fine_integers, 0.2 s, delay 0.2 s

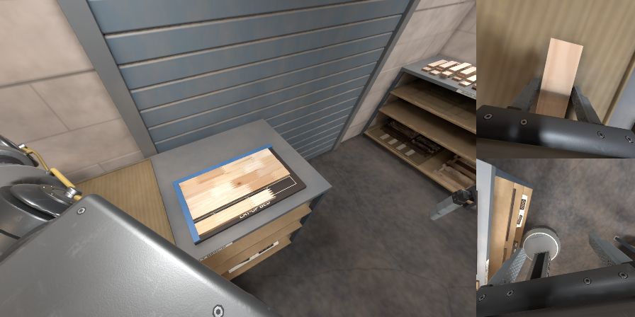R 506 -330 339, 0 0 -100, 0 -100 0, 110. L 126 444 23, 11 22 -97, 89 -46 0, 58. Base. Head 29 49. Camera 119 38 749, 58 32 -75, 48 -88 0
50557,-32983,33863,-31416,4,7,11000,12625,44404,2301,-25635,-15502,-3122,5784,0,0,0,5024,8468

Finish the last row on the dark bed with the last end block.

50562,-33005,33858,-31415,4,4,11000,12639,44407,2494,-25637,-15503,-3127,3284,-6,0,5,5021,8468
